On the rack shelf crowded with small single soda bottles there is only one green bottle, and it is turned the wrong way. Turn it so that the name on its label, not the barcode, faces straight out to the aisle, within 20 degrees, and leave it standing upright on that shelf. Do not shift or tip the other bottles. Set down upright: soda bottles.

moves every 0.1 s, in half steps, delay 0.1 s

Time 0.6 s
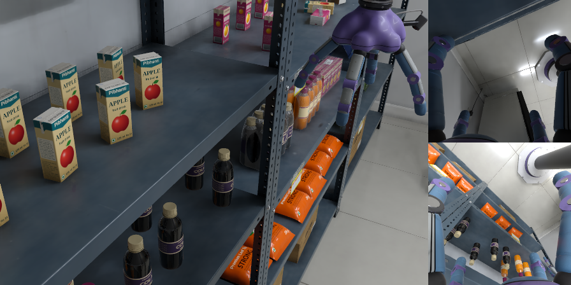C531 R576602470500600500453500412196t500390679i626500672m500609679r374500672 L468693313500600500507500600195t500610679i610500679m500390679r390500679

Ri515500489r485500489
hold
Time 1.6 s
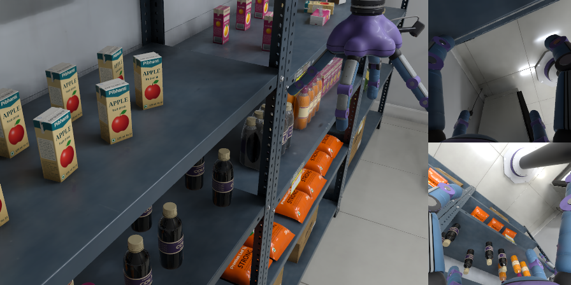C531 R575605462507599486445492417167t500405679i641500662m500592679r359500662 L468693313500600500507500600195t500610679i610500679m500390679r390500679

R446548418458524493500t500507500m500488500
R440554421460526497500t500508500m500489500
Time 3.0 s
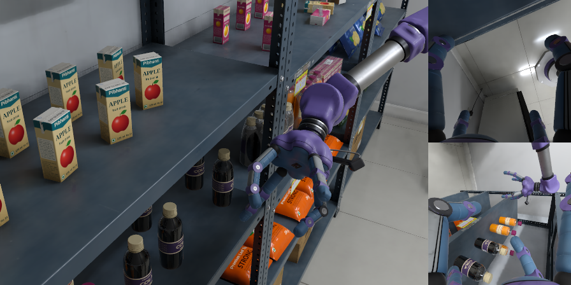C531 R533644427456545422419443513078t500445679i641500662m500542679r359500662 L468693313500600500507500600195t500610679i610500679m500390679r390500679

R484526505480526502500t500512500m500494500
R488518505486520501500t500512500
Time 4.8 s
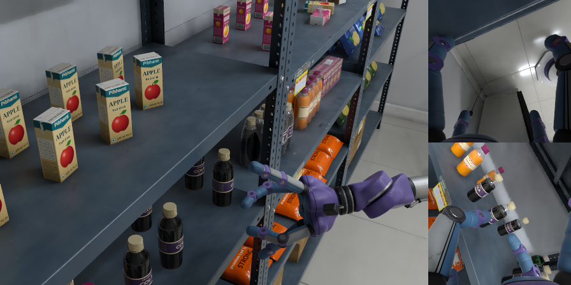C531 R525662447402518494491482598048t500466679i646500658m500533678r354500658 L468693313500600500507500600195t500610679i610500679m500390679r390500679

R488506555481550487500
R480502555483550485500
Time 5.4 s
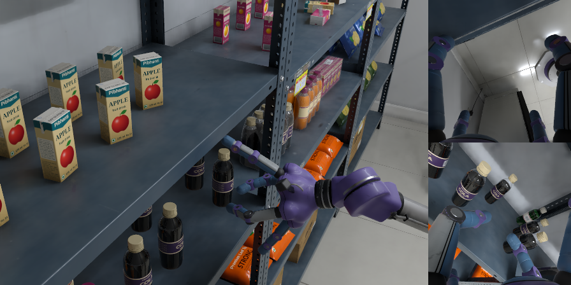C531 R518663464414536536539499592048t500466679i646500658m500533678r354500658 L468693313500600500507500600195t500610679i610500679m500390679r390500679

R461476509493522489500
R470478504495514492500
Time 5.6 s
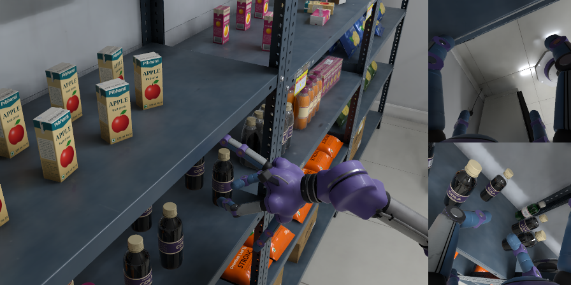C531 R514661465419541543547500588048t500466679i646500658m500533678r354500658 L468693313500600500507500600195t500610679i610500679m500390679r390500679

R482486501498508496500
hold
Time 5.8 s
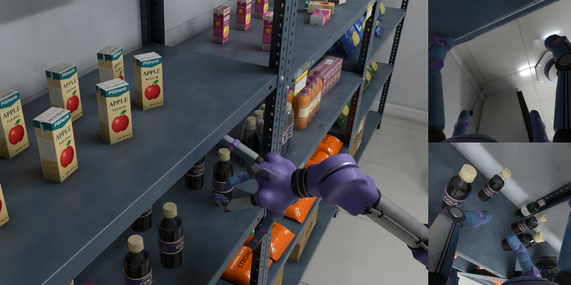C531 R511659466422544545551500586048t500466679i646500658m500533678r354500658 L468693313500600500507500600195t500610679i610500679m500390679r390500679

hold
R500500502500500500500
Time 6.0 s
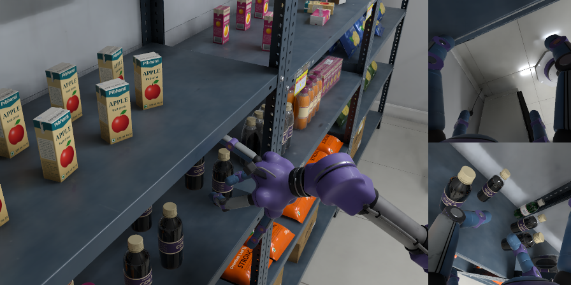C531 R511658465423544546551500586048t500466679i646500658m500533678r354500658 L468693313500600500507500600195t500610679i610500679m500390679r390500679

hold
hold
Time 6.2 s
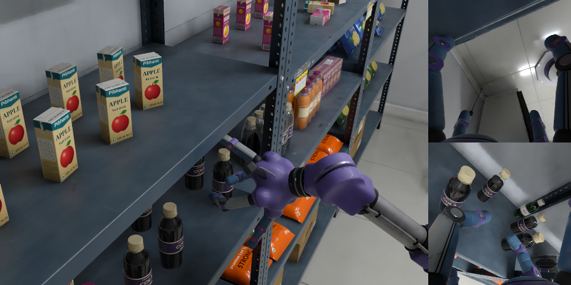C531 R511658466423544546551500586048t500466679i646500658m500533678r354500658 L468693313500600500507500600195t500610679i610500679m500390679r390500679

R493498512500502500500
R484498525502506502500
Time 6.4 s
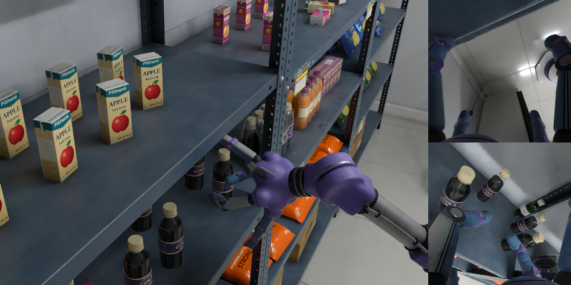C531 R511658466423544546551500586048t500466679i646500658m500533678r354500658 L468693313500600500507500600195t500610679i610500679m500390679r390500679

R473498540502508502500
R466498550502510502500
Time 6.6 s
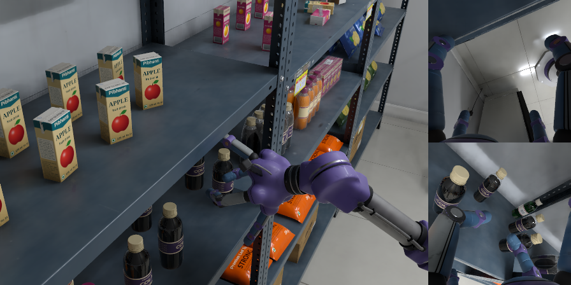C531 R508658469424543548554500584048t500466679i646500658m500533678r354500658 L468693313500600500507500600195t500610679i610500679m500390679r390500679

R457496565502514502500
R450498576502516504500
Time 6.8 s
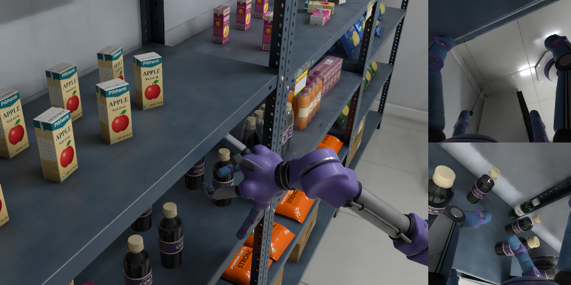C531 R506658473425542551556500583048t500466679i646500658m500533678r354500658 L468693313500600500507500600195t500610679i610500679m500390679r390500679

R446496582504516504500
R445498584504516504500
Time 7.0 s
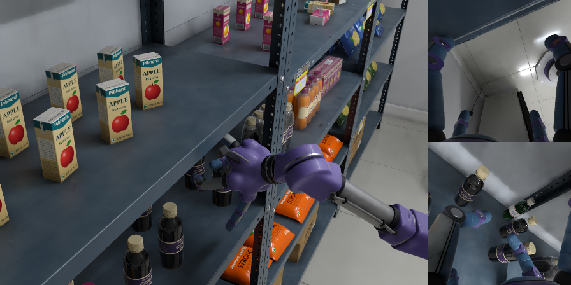C531 R499658484428541556562500579048t500466679i646500658m500533678r354500658 L468693313500600500507500600195t500610679i610500679m500390679r390500679

R446496582504518504500
R448496580504518502500
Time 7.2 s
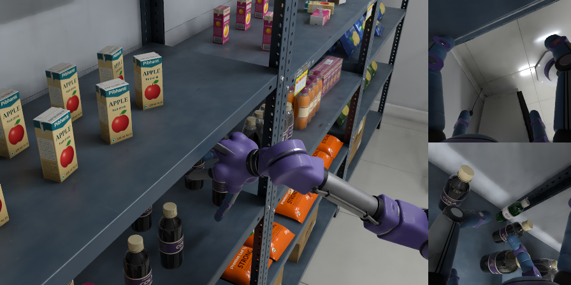C531 R493657493431539561566500575048t500466679i646500658m500533678r354500658 L468693313500600500507500600195t500610679i610500679m500390679r390500679

R457496565504514502500
R470496546502508502500
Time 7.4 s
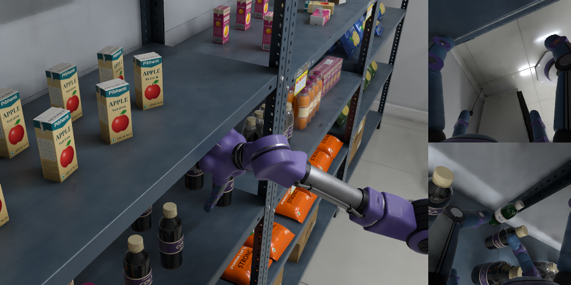C531 R488657501435538566571500571048t500466679i646500658m500533678r354500658 L468693313500600500507500600195t500610679i610500679m500390679r390500679

R484498525502504502500
hold
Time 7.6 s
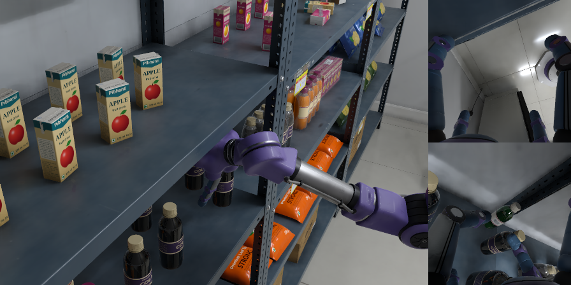C531 R486656505436537567573500569048t500466679i646500658m500533678r354500658 L468693313500600500507500600195t500610679i610500679m500390679r390500679

hold
hold
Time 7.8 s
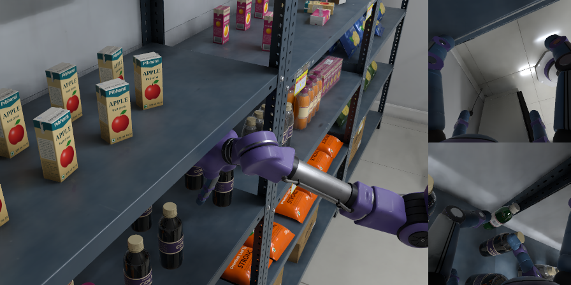C531 R485656506436537568573500569048t500466679i646500658m500533678r354500658 L468693313500600500507500600195t500610679i610500679m500390679r390500679

hold
R493500510500502500500
R484500523500506500500
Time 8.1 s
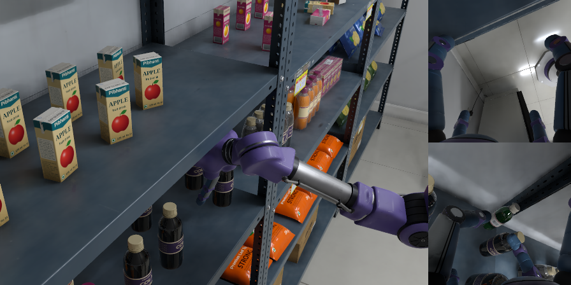C531 R485656506436537568573500569048t500466679i646500658m500533678r354500658 L468693313500600500507500600195t500610679i610500679m500390679r390500679

R475498540502508500500
R468496550502510502500
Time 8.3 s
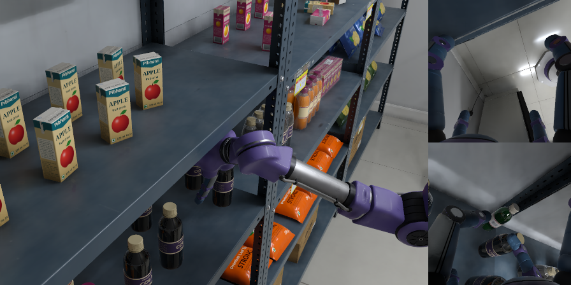C531 R484657508437537569574500567048t500466679i646500658m500533678r354500658 L468693313500600500507500600195t500610679i610500679m500390679r390500679

R468496556502512502500
R468496558502514500500
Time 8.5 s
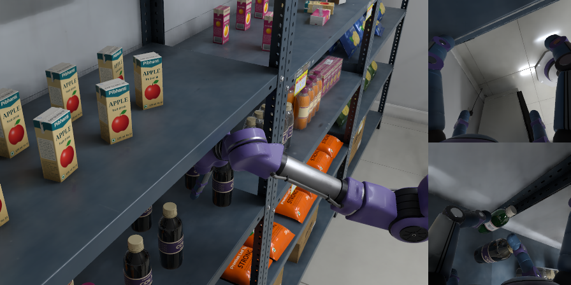C531 R481656513440536571576500565048t500466679i646500658m500533678r354500658 L468693313500600500507500600195t500610679i610500679m500390679r390500679

R472500558500512500500
R474506558498512498500
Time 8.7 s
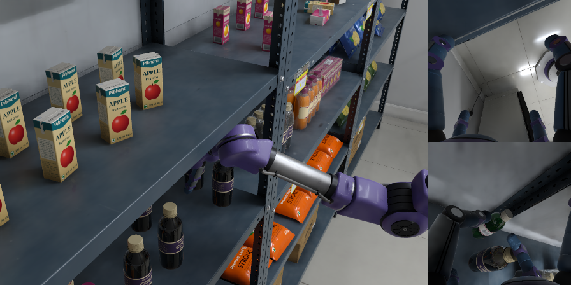C531 R478656518442535574579500562048t500466679i646500658m500533678r354500658 L468693313500600500507500600195t500610679i610500679m500390679r390500679

R478512554496512498500
R480516549494512498500
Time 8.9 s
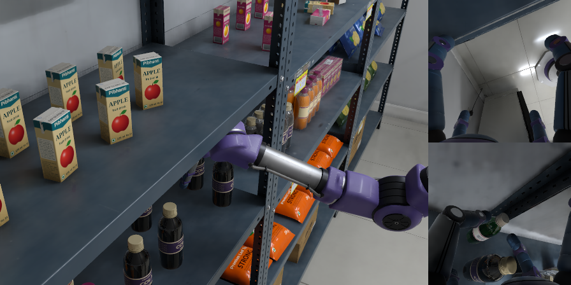C531 R475656526447536577582500557048t500466679i646500658m500533678r354500658 L468693313500600500507500600195t500610679i610500679m500390679r390500679

R485518539494512498500
R488518531496510498500
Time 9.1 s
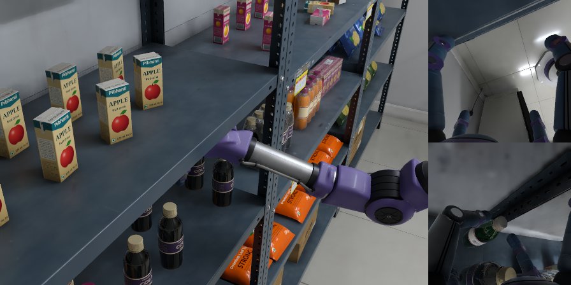C531 R473658531450538578584500554048t500466679i646500658m500533678r354500658 L468693313500600500507500600195t500610679i610500679m500390679r390500679

R490516521498508498500
R493514516498504498500
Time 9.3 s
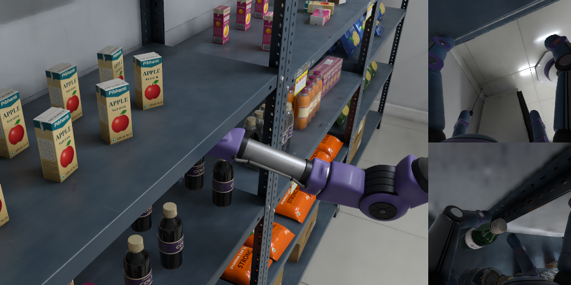C531 R471660534454540579586500550048t500466679i646500658m500533678r354500658 L468693313500600500507500600195t500610679i610500679m500390679r390500679

hold
hold
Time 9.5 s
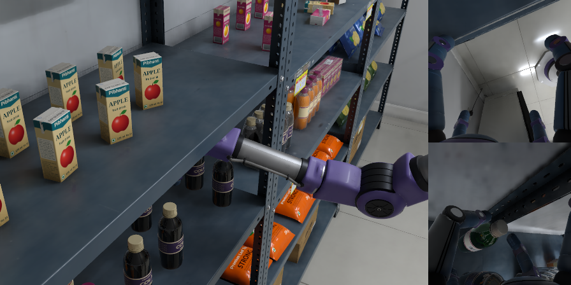C531 R471661536455540580587500549048t500466679i646500658m500533678r354500658 L468693313500600500507500600195t500610679i610500679m500390679r390500679

hold
Rt500512500m500489500
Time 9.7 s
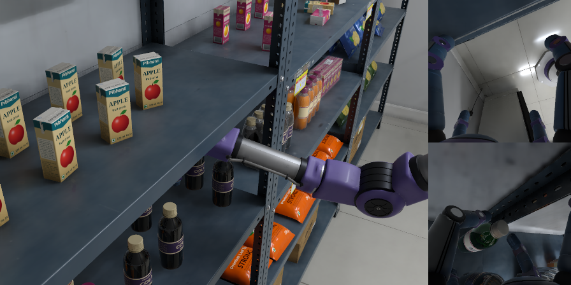C531 R470662536456541580587500549048t500466679i646500658m500533678r354500658 L468693313500600500507500600195t500610679i610500679m500390679r390500679

hold
Rt500512500m500488500
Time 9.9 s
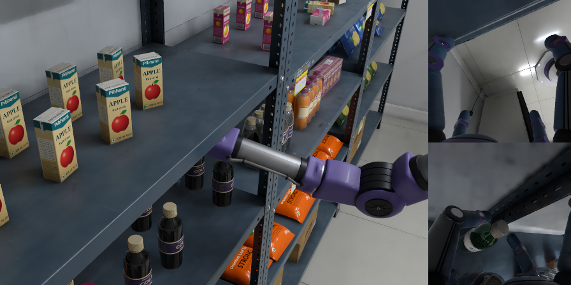C531 R470662536456541580587500549044t500469679i646500658m500532679r354500658 L468693313500600500507500600195t500610679i610500679m500390679r390500679

Rm500495500
Rt500501500m500495500
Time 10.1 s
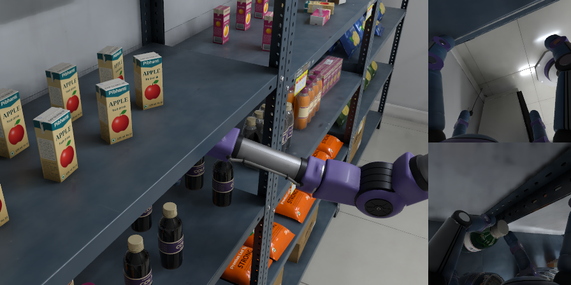C531 R470662536456541580587500549029t500476679i646500658m500525679r354500658 L468693313500600500507500600195t500610679i610500679m500390679r390500679

Rt500503498i499500501m500496498r501500501
Rt500506496i495500504m500491495r505500504
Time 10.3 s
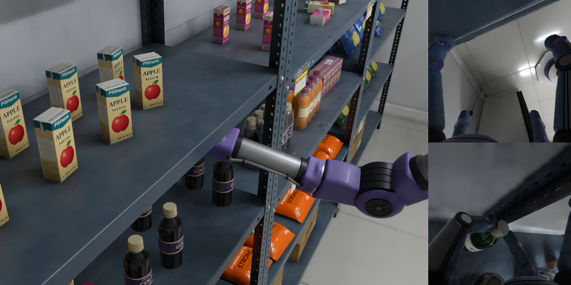C531 R470662536455541580587500549025t500478680i646500658m500523680r354500658 L468693313500600500507500600195t500610679i610500679m500390679r390500679

Rt500510495i493500506m500489493r507500506
R500498498i492500506r508500506
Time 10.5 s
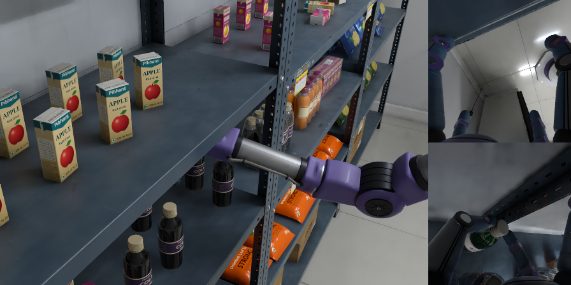C531 R470662536456541580587500549024t500478679i644500659m500522679r356500659 L468693313500600500507500600195t500610679i610500679m500390679r390500679

R502494494500496500500i492500506m500489494r508500506
R503490486500490500500i492500506r508500506
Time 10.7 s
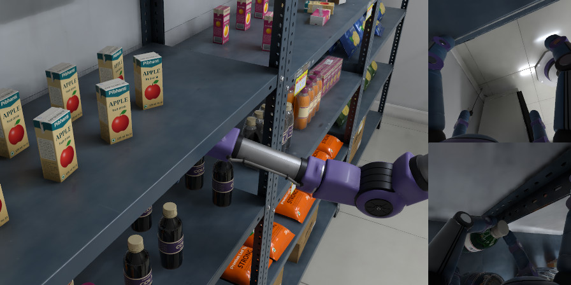C531 R471662536456541580587500549023t500479679i639500663m500522678r360500663 L468693313500600500507500600195t500610679i610500679m500390679r390500679

R506484478502486502500i492500505r508500505
R509482467502480502500i492500505r508500505
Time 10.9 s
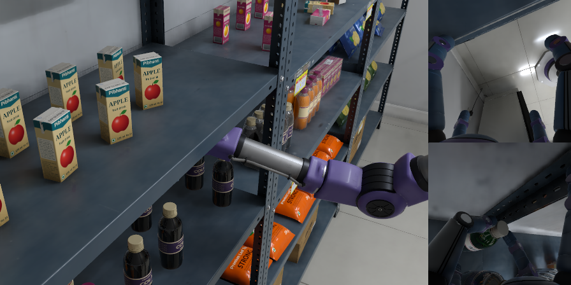C531 R471661535453541578586500551023t500479679i635500666m499522678r365500666 L468693313500600500507500600195t500610679i610500679m500390679r390500679

R512482453504474502500i492500505m502488494r508500505
R514486443504470502500i492500505r508500505
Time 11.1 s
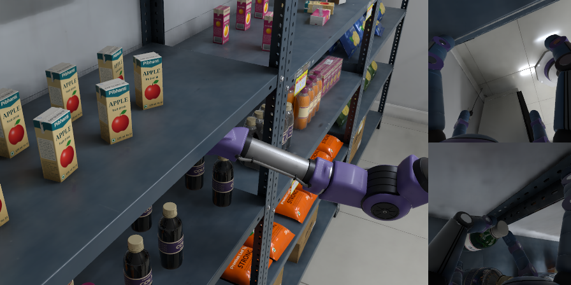C531 R471659531448540575582500557023t500479679i629500670m499522678r371500670 L468694313500600500507500600195t500610679i610500679m500390679r390500679

R517490435502466502500i491500505r509500505
R523494434500464502500
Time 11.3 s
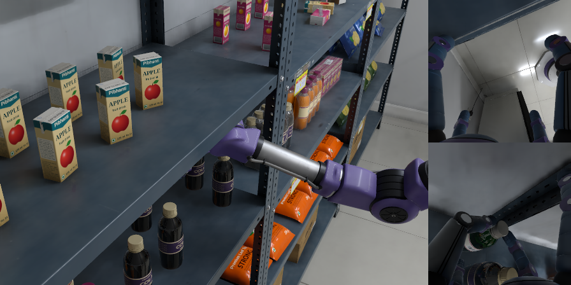C531 R472658527442539572578500563023t500479679i626500672m499522678r374500672 L468693313500600500507500600195t500610679i610500679m500390679r390500679

R529498434500462500500
R533502440498462500500i496500502r504500502
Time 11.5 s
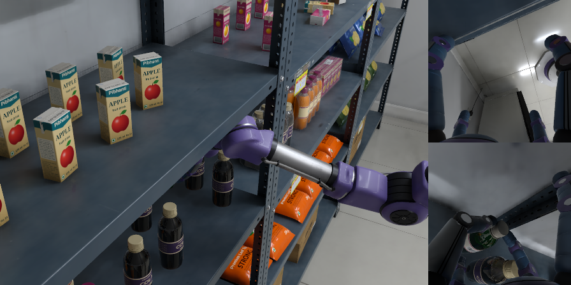C531 R474657520433538564569500572023t500479679i621500675m499522678r379500675 L468693313500600500507500600195t500610679i610500679m500390679r390500679

R536502445498462498500
R538502449498462498500
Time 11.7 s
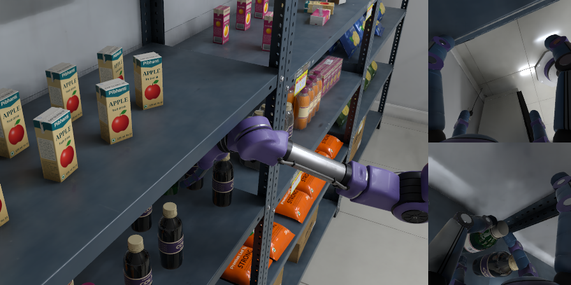C531 R478657511424538552557500582023t500479679i618500676m499522678r381500676 L468693313500600500507500600195t500610679i610500679m500390679r390500679

R538504451498462498500
R538504453498462498500
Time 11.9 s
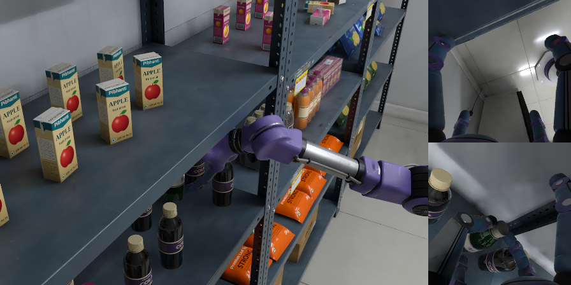C531 R480658507419539545548499588023t500479679i617500677m499522678r383500677 L468693313500600500507500600195t500610679i610500679m500390679r390500679

R538502453498460498500
R538502453498460498500
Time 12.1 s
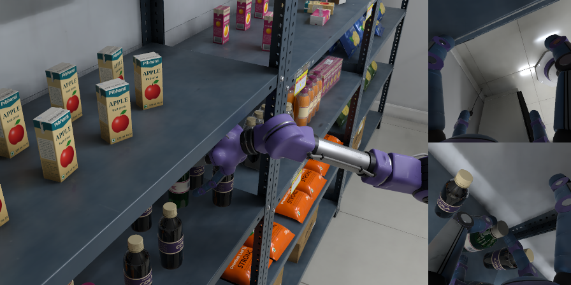C531 R485658500413540531533499594023t500479679i616500677m499522678r384500677 L468693313500600500507500600195t500610679i610500679m500390679r390500679

R538502455498462498500
R538502455498462500500i499500500m503488495r501500500
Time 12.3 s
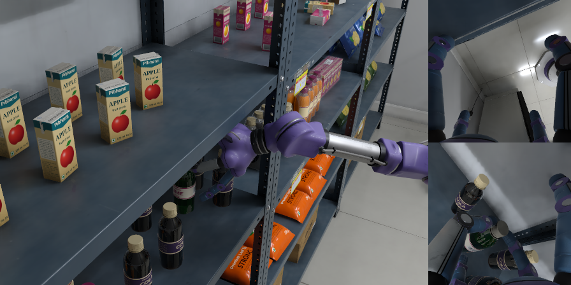C531 R489659494410540519520499598023t500479679i616500677m499522678r384500677 L468693313500600500507500600195t500610679i610500679m500390679r390500679

R538504455498460500500
R537506457498460498500
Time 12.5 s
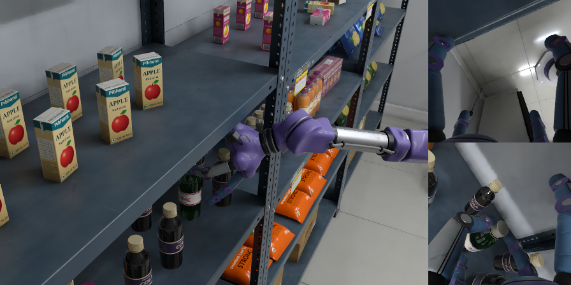C531 R493659489409540507507499600023t500479679i616500677m499522678r384500677 L468693313500600500507500600195t500610679i610500679m500390679r390500679

R535510459498462498500
R533510462500466500500
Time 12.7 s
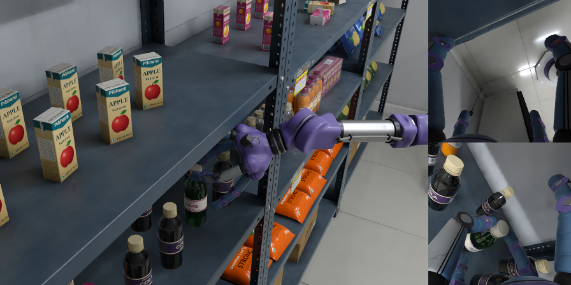C531 R497660484409541494493500600023t500480679i615500677m500522679r385500677 L468693313500600500507500600195t500610679i610500679m500390679r390500679

R526506472500474500500
R517504481498482500500
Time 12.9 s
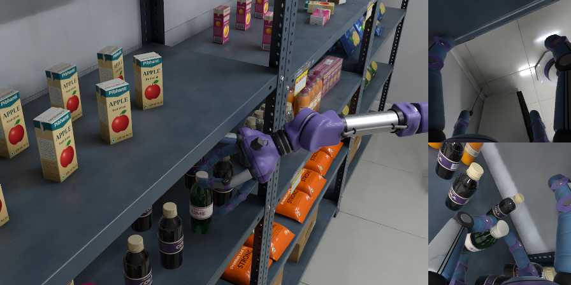C531 R500661479410541483481500598023t500480679i615500677m500522679r385500677 L468693313500600500507500600195t500610679i610500679m500390679r390500679

R511502489498488500500
R508500495500492500500
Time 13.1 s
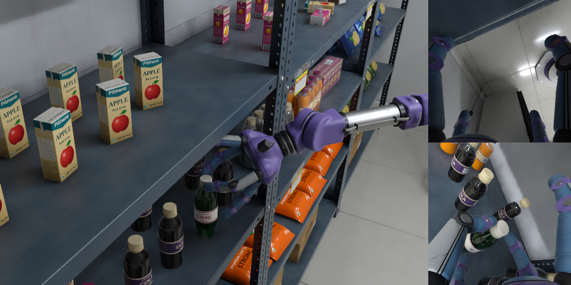C531 R502662477412541477475500597023t500480679i615500677m500522679r385500677 L468693313500600500507500600195t500610679i610500679m500390679r390500679

R504500498m500488493
hold
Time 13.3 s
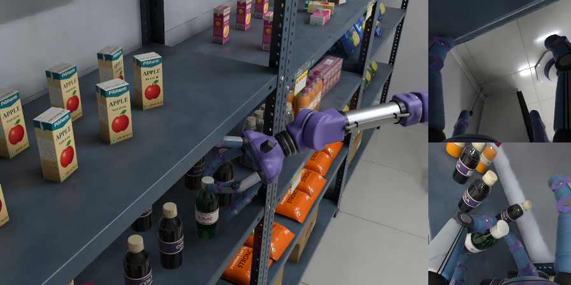C531 R503662476412541474472500596023t500480679i615500677m501522679r385500677 L468693313500600500507500600195t500610679i610500679m500390679r390500679

hold
hold
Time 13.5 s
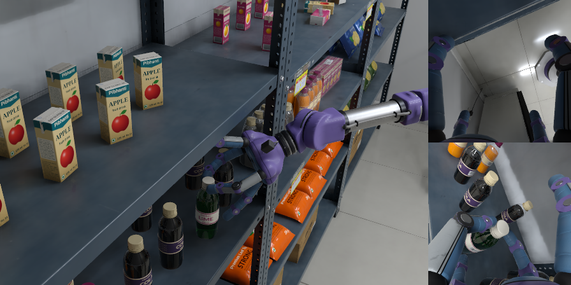C531 R503662476413541474471500596023t500480679i615500677m501522679r385500677 L468693313500600500507500600195t500610679i610500679m500390679r390500679

Rt500506497m500491496
Rt500502499m500497499
